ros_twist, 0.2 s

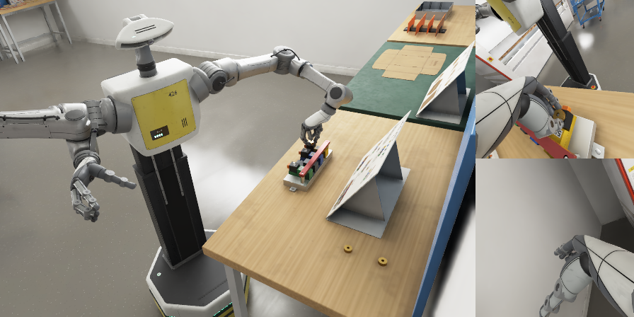R 529 -323 427, 85 42 -31, 48 -86 17, 104, tips 9 -10 133, 25 112 135, 7 113 135, -11 113 131. L 337 534 93, 0 0 -100, 38 93 0, 16, tips 16 -34 134, 26 -68 136, 6 -65 135, -11 -47 60. Base. Camera 1237 -404 935, -70 43 -57, 59 80 -11

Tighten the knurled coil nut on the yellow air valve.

right_twist: {linear: {x: 0.000, y: 0.000, z: 0.000}, angular: {x: 0.00, y: 0.00, z: 0.00}}
right_gripper: {position: 0.104}
right_thumb: {thumb_x: 0.000, thumb_y: 0.000, thumb_z: 0.000}
right_index: {index_x: 0.000, index_y: 0.000, index_z: 0.000}
right_middle: {middle_x: 0.000, middle_y: 0.000, middle_z: 0.000}
right_ring: {ring_x: 0.000, ring_y: 0.000, ring_z: 0.000}
left_twist: {linear: {x: 0.000, y: 0.000, z: 0.000}, angular: {x: 0.00, y: 0.00, z: 0.00}}
left_gripper: {position: 0.003}
left_thumb: {thumb_x: 0.005, thumb_y: 0.108, thumb_z: 0.043}
left_index: {index_x: 0.015, index_y: -0.064, index_z: 0.023}
left_middle: {middle_x: 0.001, middle_y: -0.038, middle_z: 0.013}
left_ring: {ring_x: 0.000, ring_y: 0.006, ring_z: 0.000}
cmd_vel: {linear: {x: 0.000, y: 0.000}, angular: {z: 0.00}}
